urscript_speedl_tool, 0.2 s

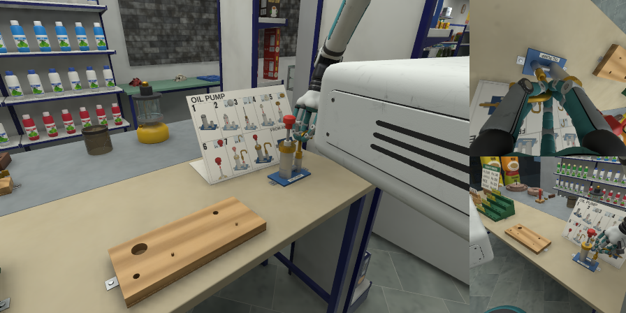R 219 285 765, -29 93 -23, -95 -30 -1, 11, tips 0 -12 147, 13 -3 148, 9 11 147, -8 12 147, -13 -4 146. Camera 420, -1 42 91, 100 1 0

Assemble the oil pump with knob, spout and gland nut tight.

speedl(in_tool([-0.012, -0.022, -0.019, 0.00, 0.00, 0.00]), a=5)
rq_move(217)
set_thumb([0.000, -0.042, 0.001])
set_index([0.054, -0.022, -0.004])
set_middle([0.023, 0.038, -0.004])
set_ring([-0.025, 0.040, -0.002])
set_little([-0.041, -0.009, 0.001])
